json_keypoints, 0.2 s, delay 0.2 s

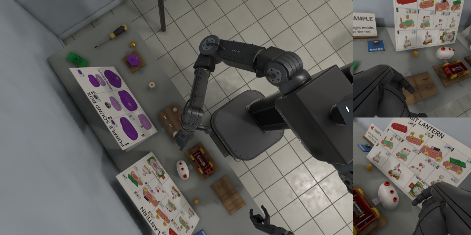R 472 -177 918, -7 23 -97, 96 29 0, 44, tips 13 1 104, 13 77 105, 5 37 63, -9 34 55, -18 33 50. L 383 244 927, -38 -69 -61, -90 13 41, 23, tips 13 -15 104, 13 -65 105, 5 -36 62, -8 -34 55, -18 -33 50. Base. Camera 506 -223 2058, -5 -7 -100, -82 57 1
{"right": {"points": [480.4, -204.9, 1034.7, 441.2, -185.9, 918.5, 502.2, -167.7, 918.3], "thumb": [12.8, 0.7, 104.3], "index": [12.6, 77.4, 105.2], "middle": [5.2, 36.5, 62.6], "ring": [-8.5, 34.0, 55.4], "little": [-18.2, 32.9, 50.0]}, "left": {"points": [428.1, 327.4, 1001.1, 363.2, 247.1, 936.3, 402.5, 241.3, 918.6], "thumb": [12.9, -14.5, 104.4], "index": [12.8, -64.8, 105.4], "middle": [5.0, -36.3, 62.1], "ring": [-8.0, -34.3, 55.1], "little": [-17.5, -33.2, 49.7]}, "base": [0.0, 0.0, 0.000]}

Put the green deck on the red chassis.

{"right": {"points": [490.5, -258.5, 1085.2, 448.8, -245.8, 969.0, 506.4, -218.8, 968.7], "thumb": [12.8, 0.6, 104.2], "index": [12.6, 77.6, 105.2], "ring": [-8.6, 34.0, 55.5], "little": [-17.7, 32.9, 49.6]}, "left": {"points": [428.0, 327.3, 1001.2, 363.3, 246.9, 936.3, 402.2, 241.2, 918.8], "middle": [5.0, -36.3, 62.2], "little": [-17.3, -33.2, 49.9]}, "base": [0.0, 0.1, 0.000]}
